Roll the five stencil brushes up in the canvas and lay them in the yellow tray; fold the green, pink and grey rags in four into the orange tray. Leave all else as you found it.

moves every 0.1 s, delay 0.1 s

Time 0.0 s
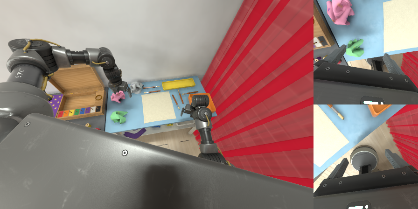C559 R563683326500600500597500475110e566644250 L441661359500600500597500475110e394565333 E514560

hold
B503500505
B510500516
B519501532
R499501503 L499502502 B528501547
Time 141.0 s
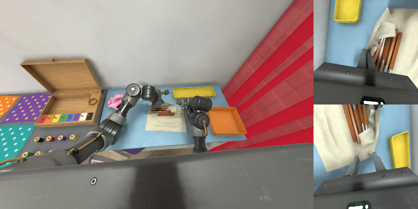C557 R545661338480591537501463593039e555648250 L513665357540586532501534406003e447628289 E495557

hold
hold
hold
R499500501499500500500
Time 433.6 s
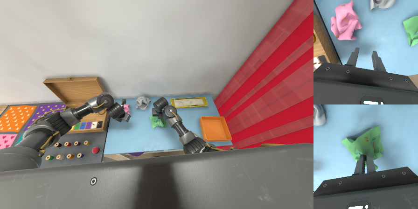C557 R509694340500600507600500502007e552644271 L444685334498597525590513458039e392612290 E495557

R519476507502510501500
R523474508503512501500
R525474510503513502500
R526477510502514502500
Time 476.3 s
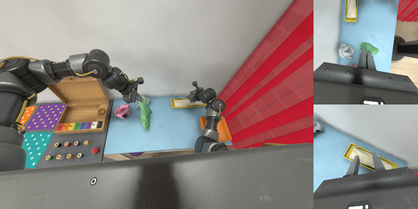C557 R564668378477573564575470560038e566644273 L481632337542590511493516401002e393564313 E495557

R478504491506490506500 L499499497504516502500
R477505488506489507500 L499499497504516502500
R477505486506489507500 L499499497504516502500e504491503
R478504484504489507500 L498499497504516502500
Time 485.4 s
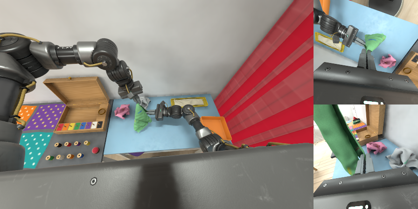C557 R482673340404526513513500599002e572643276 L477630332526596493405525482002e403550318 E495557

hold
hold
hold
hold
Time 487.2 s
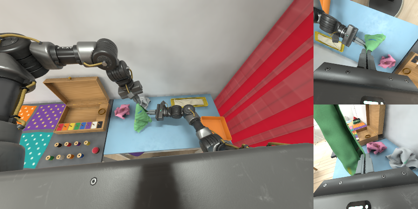C557 R483673340404527512513500599002e573643276 L477630332526596493405524479002e403551318 E495557

R514495496500499495500 L501502497495489501500
R518494495499498494500e511499498 L502502496494488501500
R520493495499498493500 L502503496494487501500
R520492495499498493500 L502503496494487501500
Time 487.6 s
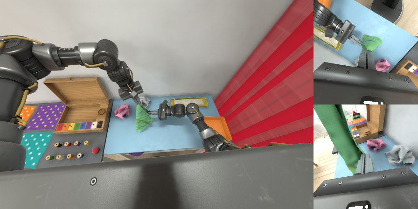C557 R489671338406534511511500599002e577643275 L478631331526596490409521464002e403552318 E495557

R520492495500498492500e522495505 L501503497494487501500
R520492495500497493500e527492508 L501503497494487501500
R521492495499497493500e529490510 L502503496494487501500
R521492495499498493500e529488510 L502502496494486501500
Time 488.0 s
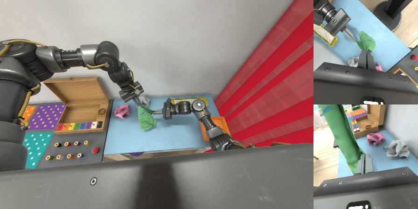C557 R498667336411544508508499600002e586641276 L478632329527595487418516445002e403555318 E495557

R521492495499498493500e529486511 L502502496494486501500
R521492495499498493500e529484512 L502503496494487501500
R521492494499498492500e528483513 L502503497494487500500
R521492494500497492500e527481513 L502503497494487500500
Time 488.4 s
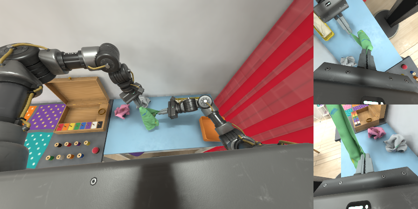C557 R507664334416553505506500600002e598635281 L479634328529594484430509429002e403557318 E495557

R520492494500497492500e526480514 L501503496494487501500
R518491493500498491500e523478516 L502503496495487501500
R517490492500498490500e521477517 L503504495496487500500
R516490491500497489500e518475519 L504507494497486500500
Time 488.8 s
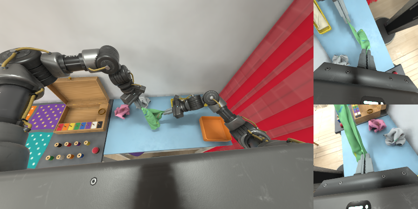C557 R515661331423564502503499600002e609627286 L480635326531593482445502416002e402560318 E495557

R515490490499497489500e515475521 L504509493498486500500
R515489491500497489500e513474521 L505509492500486500500
R515489491500497489500e510473522 L506510492500486500500
R515489490500497488500e508472522 L506510492500485500500
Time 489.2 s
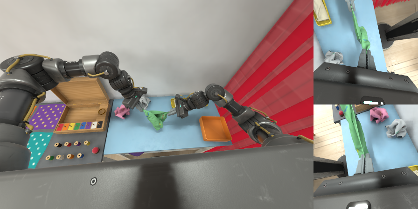C557 R522656328434575500499499600002e616617294 L482638323535593486463500407002e400565317 E495557

R515490490500498488500e506471522 L505510492500485500500
R516489491500497488500e504471522 L505510492500485500500
R515489491500497489500e502471522 L505510492500486500500
R514490492500498489500e500471521 L505509492501486500500
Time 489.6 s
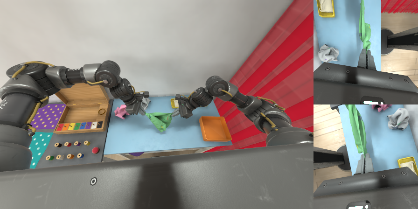C557 R528652324448585499496499600002e619605303 L484643320537593494484499401002e400570315 E495557

R513491493500498490500e499473519 L505509492500487500500
R510493494500498493500e498478514 L504507494500489500500
R507495495499499495500e499485510 L503506495500492500500
R504497497499499497500e499489507 L502504497500495500500
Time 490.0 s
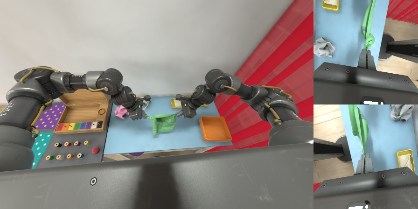C557 R534648321460592498493499600002e619594311 L487646317537593501503500400002e401575315 E495557

Re500492504
R500499500
hold
hold
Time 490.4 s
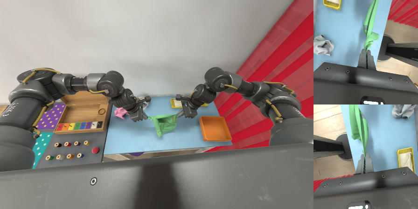C557 R535647320463593497492500600002e619590313 L487647317537593502508500400002e401576315 E495557

hold
hold
hold
hold
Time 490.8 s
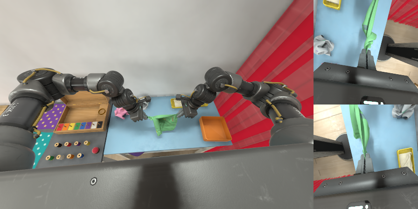C557 R535647320462593497492500600002e619590313 L487647317537593502507500400002e401576315 E495557

hold
hold
hold
hold
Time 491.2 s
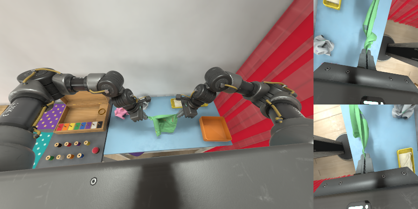C557 R535647320462593497492500600002e619590313 L487647317537593502507500400002e401576315 E495557

hold
hold
hold
hold
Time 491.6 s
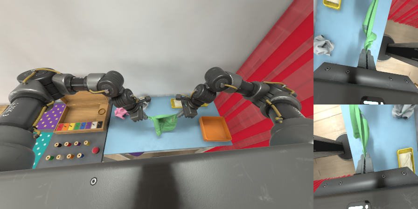C557 R535647320462593497492500600002e619590313 L487647317537593502507500400002e401576315 E495557

hold
hold
hold
hold
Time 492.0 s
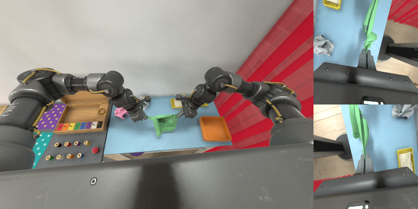C557 R535647320462593497492500600002e619590313 L487647317537593502507500400002e401576315 E495557

hold
hold
hold
hold
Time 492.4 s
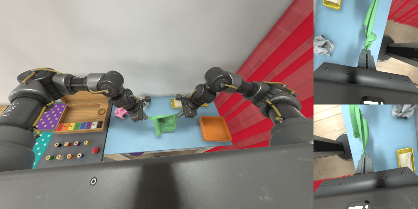C557 R535647320462593497492500600002e619590313 L487647317537593502507500400002e401576315 E495557

hold
hold
hold
hold
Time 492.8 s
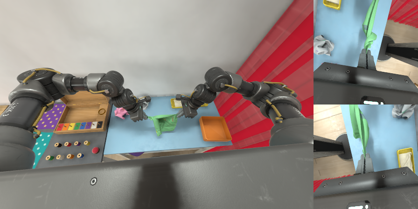C557 R535647320462593497492500600002e619590313 L487647317537593502507500400002e401576315 E495557

hold
hold
hold
L500501500500499500500
R500499500500500499500e499493504 L500502500500499499500
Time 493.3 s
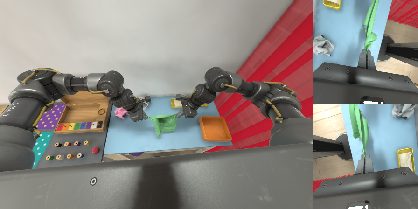C557 R535647320462593497492500600002e619590313 L487647317537593502507500400002e401576315 E495557

Re499490505 L502504501501499496500
R499498501500500498500 L503505502501499493500
R498496501500500497500e494488510 L504508502501499489500
R497493502501500496500e490484513 L505510504501499487500
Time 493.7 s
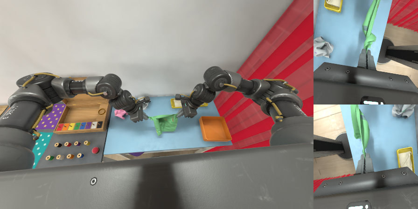C557 R534647320464593497492500600002e618588314 L488649317544590504509500400002e398579313 E495557

R496492503501500495500e486483515 L506511504502498485500
R496491504500500493500e482481518 L507512504502498485500
R496491505500499492500e477478520 L507512504502498485500
R495489506500499492500e477477519 L507511505502498485500
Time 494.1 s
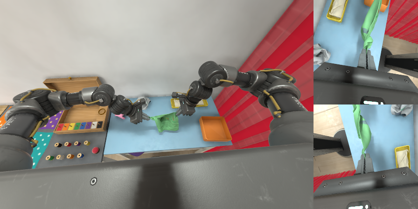C557 R533643322472596498492500600002e613580321 L491654319561579506511500401002e389590304 E495557

R495489506500500492500e476474518 L508513505502498484500
R495489506501500491500e474469518 L510514506502497484500
R495488506501500491500e474468516 L512515506503496485500
R495488506501500492500e474469513 L515516506503496485500
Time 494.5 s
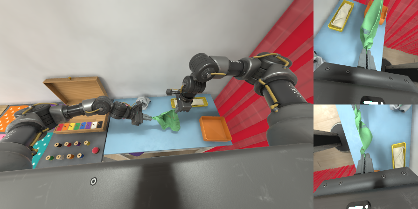C557 R531639324484599499492500600002e603569328 L495660321576564511514500401002e384601293 E495557

R495489506500500492500e474472511 L517518507503496486500
R495490506500500493500e476475508 L519519508503495486500
R495492505500500494500e479480506 L520519507503495486500e509518488
R496493504501500495500e482483504 L517517507503495487500e517526485
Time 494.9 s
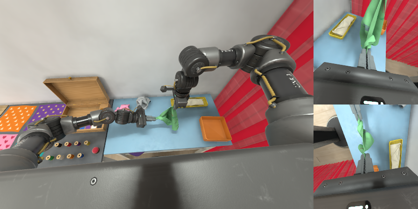C557 R529635327495600499492500600002e592558333 L502668324587547518520500402002e388614285 E495557

R498495503501500496500e488486504 L515515505502496489500
R499496501e493488501 L512511503501497491500
R499497500500499499500e494489500 L508507502501498494500
R499499500e495490500 L504504501501499497532
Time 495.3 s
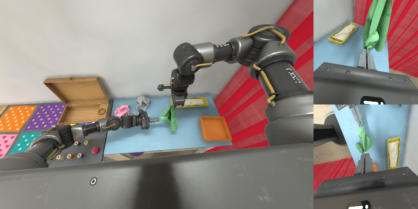C557 R528632328500600500492500600002e586551335 L507673327592533523525500403002e395622280 E495557

hold
L500501501
hold
R501500500
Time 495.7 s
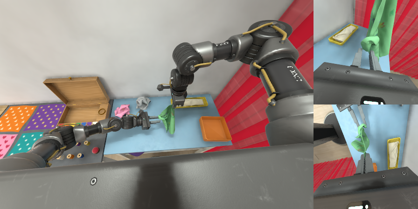C557 R528633328500600500492500600002e585549334 L508674327592531524525500403029e396624279 E495557

hold
hold
L498499499
L496499499
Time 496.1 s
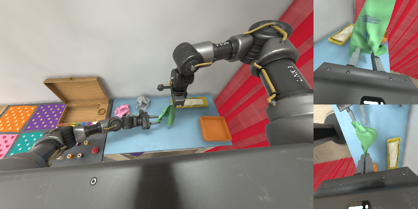C557 R528633328500600500492500600002e585549334 L508674327592531524525500403034e396624279 E495557

L490499497
L485499496
L481499495
L479499494
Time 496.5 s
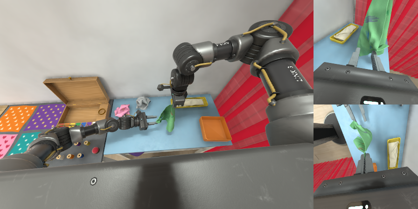C557 R528633328500600500492500600002e585549334 L503674326592531524525500403034e393623278 E495557

L480499494
L482499495
L488499497
L494499498
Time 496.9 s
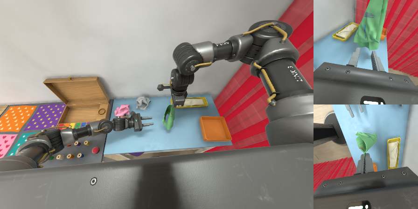C557 R528633328500600500492500600002e585549334 L495673324592531524525500403034e386621274 E495557

hold
hold
hold
hold
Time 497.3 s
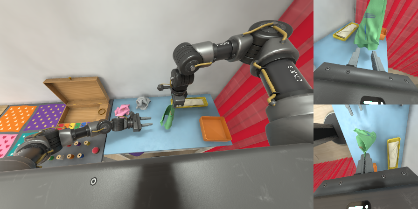C557 R528633328500600500492500600002e585549334 L494673323592531524525500403034e385620274 E495557

hold
hold
hold
hold
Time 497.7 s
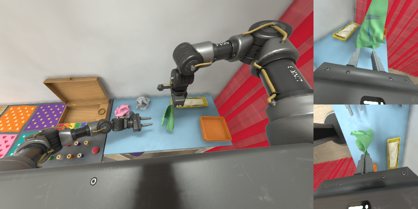C557 R528633328500600500492500600002e585549334 L494673323592531524525500403034e385620274 E495557

hold
hold
hold
hold
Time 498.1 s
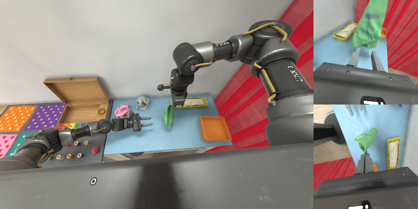C557 R528633328500600500492500600002e585549334 L494673323592531524525500403034e385620274 E495557

hold
hold
hold
hold
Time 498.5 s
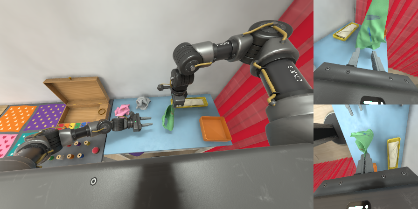C557 R528633328500600500492500600002e585549334 L494673323592531524525500403034e385620274 E495557

hold
hold
hold
hold
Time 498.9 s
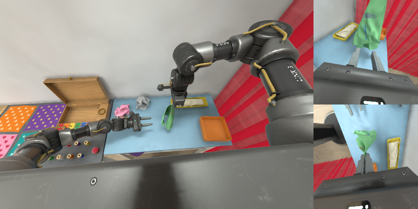C557 R528633328500600500492500600002e585549334 L494673323592531524525500403034e385620274 E495557

hold
hold
hold
hold
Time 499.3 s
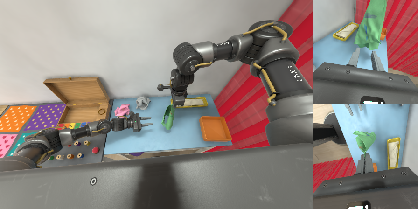C557 R528633328500600500492500600002e585549334 L494673323592531524525500403034e385620274 E495557

hold
hold
hold
hold
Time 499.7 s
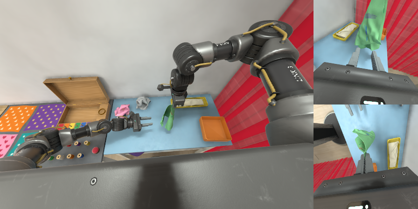C557 R528633328500600500492500600002e585549334 L494673323592531524525500403034e385620274 E495557

hold
hold
hold
L500500500
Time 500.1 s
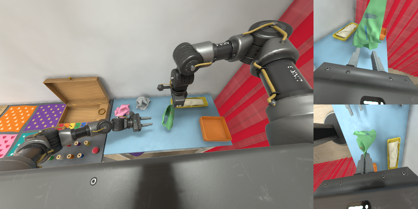C557 R528633328500600500492500600002e585549334 L494673323592531524525500403034e385620274 E495557

hold
hold
hold
hold
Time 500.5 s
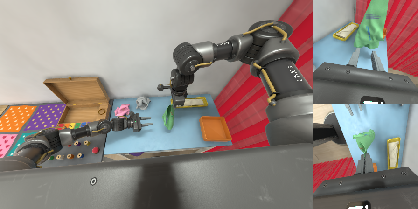C557 R528633328500600500492500600002e585549334 L494673323592531524525500403034e385620274 E495557

hold
hold
hold
hold
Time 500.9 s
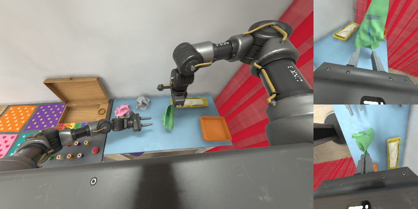C557 R528633328500600500492500600002e585549334 L494673323592531524525500403034e385620274 E495557

hold
hold
hold
hold
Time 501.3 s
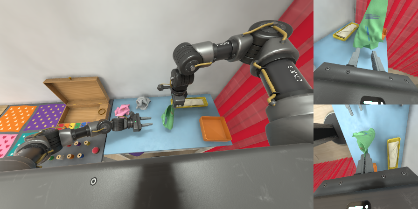C557 R528633328500600500492500600002e585549334 L494673323592531524525500403034e385620274 E495557

hold
hold
hold
hold
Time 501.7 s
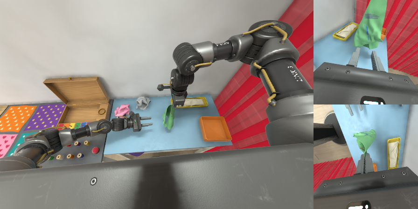C557 R528633328500600500492500600002e585549334 L494673323592531524525500403034e385620274 E495557

hold
hold
hold
hold
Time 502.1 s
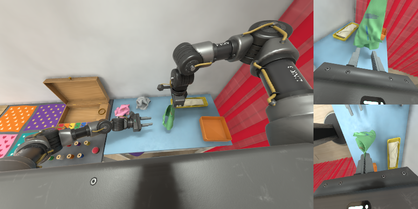C557 R528633328500600500492500600002e585549334 L494673323592531524525500403034e385620274 E495557

hold
hold
hold
hold
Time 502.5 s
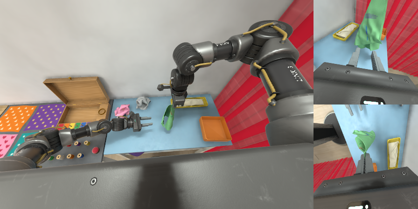C557 R528633328500600500492500600002e585549334 L494673323592531524525500403034e385620274 E495557

hold
hold
hold
hold
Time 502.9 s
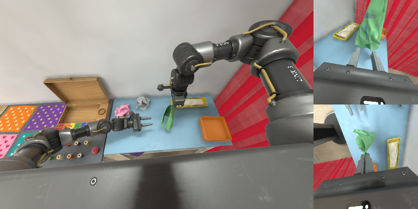C557 R528633328500600500492500600002e585549334 L494673323592531524525500403034e385620274 E495557

hold
hold
hold
hold
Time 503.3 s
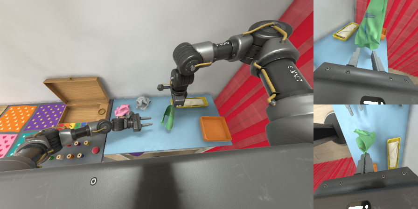C557 R528633328500600500492500600002e585549334 L494673323592531524525500403034e385620274 E495557

hold
hold
hold
hold
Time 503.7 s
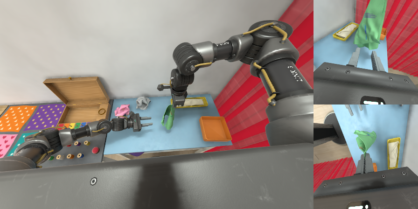C557 R528633328500600500492500600002e585549334 L494673323592531524525500403034e385620274 E495557

hold
hold
hold
hold
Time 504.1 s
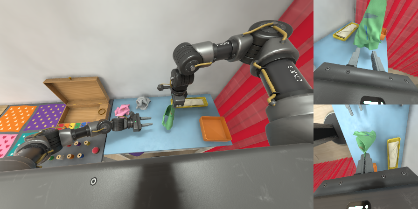C557 R528633328500600500492500600002e585549334 L494673323592531524525500403034e385620274 E495557

hold
hold
hold
hold
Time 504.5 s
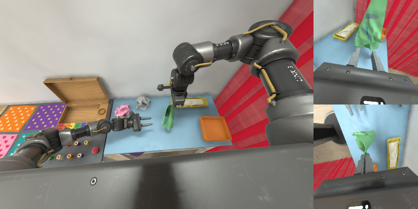C557 R528633328500600500492500600002e585549334 L494673323592531524525500403034e385620274 E495557

hold
hold
hold
hold
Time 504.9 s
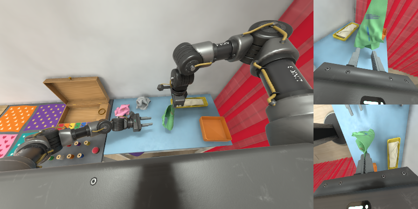C557 R528633328500600500492500600002e585549334 L494673323592531524525500403034e385620274 E495557

hold
hold
hold
hold
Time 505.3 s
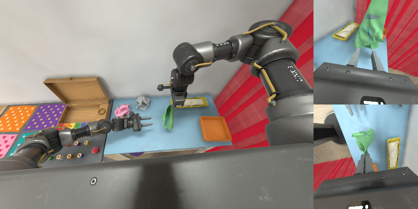C557 R528633328500600500492500600002e585549334 L494673323592531524525500403034e385620274 E495557

hold
hold
hold
R500500500500501500500
